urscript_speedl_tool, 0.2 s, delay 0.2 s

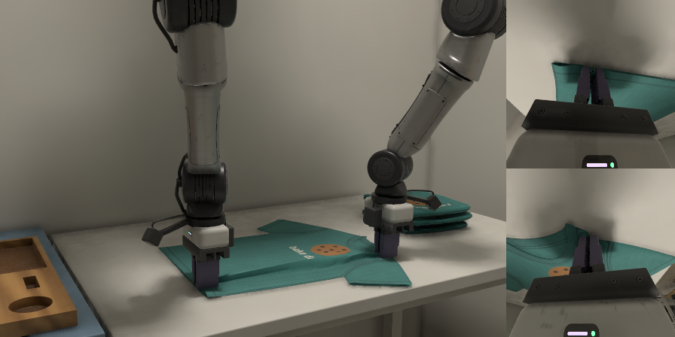R 271 370 1127, 0 100 0, 42 0 -91, 4. L -82 370 964, 0 100 0, -42 0 91, 8. Base. Camera 385, 0 18 98, 100 0 0

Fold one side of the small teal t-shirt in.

speedl(in_tool([0.004, -0.011, -0.032, 0.00, 0.00, 0.00]), a=5) # right
rq_move(244) # right
speedl(in_tool([0.003, 0.008, -0.032, 0.00, 0.00, 0.00]), a=5) # left
rq_move(243) # left
set_base([0.000, 0.000, 0.00])
